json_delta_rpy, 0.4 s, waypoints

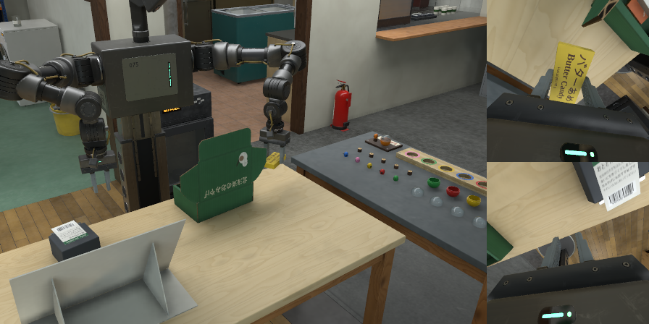R 446 -300 170, 0 0 -100, -9 -100 0, 30. L 470 365 132, 1 0 -100, -85 -53 -1, 53. Base. Camera 1829 -530 916, -78 44 -44, 49 87 0

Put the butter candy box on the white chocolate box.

{"right": {"position": {"x": -0.1, "y": 0.5, "z": 0.3}}, "left": {"position": {"x": -54.4, "y": -118.5, "z": 10.0}, "rotation": {"roll": 0.2, "pitch": 0.7, "yaw": -14.3}, "grip": 0.46}, "base": {"forward": -0.1, "left": 0.0, "turn_left": 0.0}}
